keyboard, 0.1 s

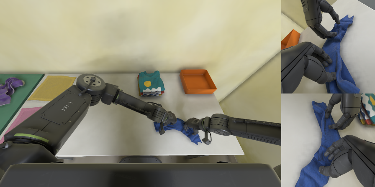R 280 613 171, 18 97 -19, -65 26 72, 25, tips 13 21 104, 18 58 105, 3 59 106, -11 58 102, -23 60 91. L 167 619 217, 0 100 -1, -97 0 -26, 22, tips 12 -22 104, 18 -57 106, 3 -56 106, -11 -57 102, -23 -59 92. Base. Head 0 54. Camera 1423, 0 81 58, 100 0 0

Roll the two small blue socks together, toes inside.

R> f2 L> f2 x1
